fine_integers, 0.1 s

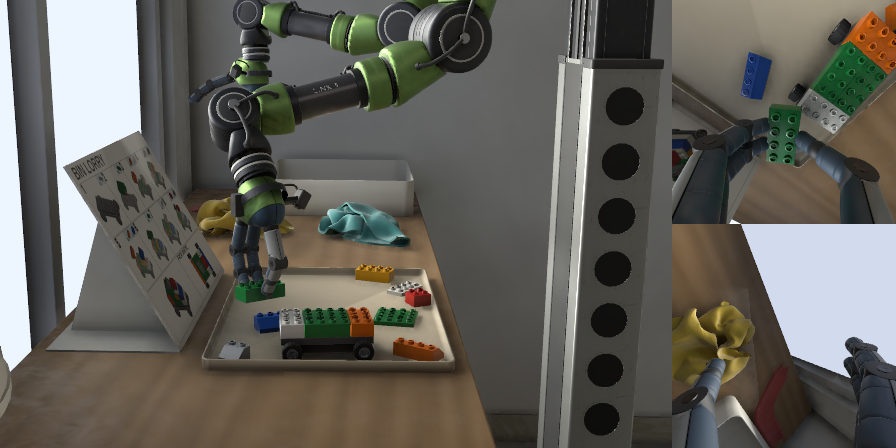R 624 -369 253, 58 -5 -81, 78 -25 57, 126, tips 0 -75 146, 12 74 147, -12 74 147. L 458 398 95, 0 0 -100, -58 82 0, 25, tips 0 20 144, 12 -22 147, -12 -22 147. Base. Camera 327 1616 453, 2 -98 -22, -100 -2 1
62391,-36851,25332,21115,16074,6387,12610,0,-7487,14558,1151,7368,14672,-1152,7368,14672,45839,39809,9535,-9481,29928,-1,2477,0,1987,14356,1151,-2205,14671,-1152,-2195,14651,0,0,0

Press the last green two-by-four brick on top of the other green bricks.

62334,-36848,25352,21114,16071,6392,12610,0,-7483,14560,1151,7360,14675,-1152,7360,14675,44661,40121,9566,-16249,26961,78,1029,0,-916,12956,1152,517,13480,-1152,525,13456,-14,16,1
